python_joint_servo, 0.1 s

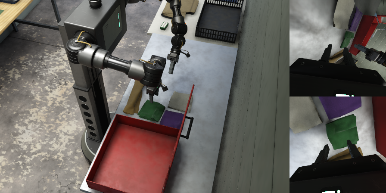R joints 84 1 -121 105 -63 -13 20, 392 -58 112, 1 -4 -100, -13 -99 4, 58. L joints 69 51 -116 105 -15 10 -43, 423 177 118, 3 -75 -66, 2 -66 75, 37. Torso joints 940. Base. Camera 798 -1168 1545, -25 59 -77, 93 36 -3
right.servo_j([1.474, 0.023, -2.116, 1.841, -1.105, -0.235, 0.358])
right.gripper.move(0.058)
left.servo_j([1.211, 0.890, -2.028, 1.832, -0.260, 0.179, -0.752])
left.gripper.move(0.037)
torso.move(0.940)
base.move(0.000, 0.000, 0.000)

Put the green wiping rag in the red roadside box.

right.servo_j([1.396, -0.035, -2.151, 1.719, -1.072, -0.248, 0.250])
